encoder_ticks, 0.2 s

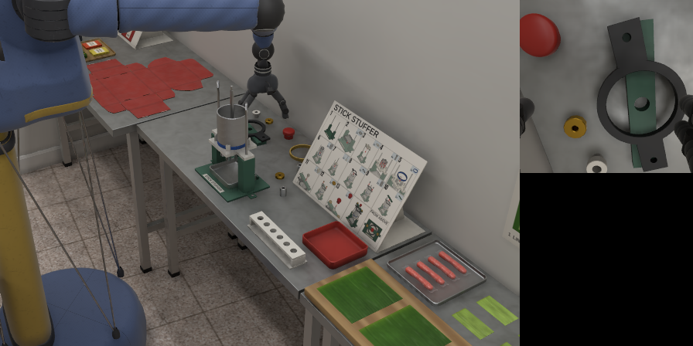R joints 86 11 -116 80 -63 0 -11, 801 32 57, 0 0 -100, -99 16 0, 152, tips 0 -89 177, 15 87 179, -15 87 179. Torso joints 811. Base. Camera -200 -2009 1330, 36 75 -56, 90 -43 1
3027,2174,728,2955,1333,2053,1923,152,0,-89,177,15,87,179,-15,87,179,811,0,0,2048

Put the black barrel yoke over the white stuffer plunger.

3036,2183,740,3003,1317,2041,1962,135,0,-79,177,15,80,179,-15,80,179,811,0,0,2048
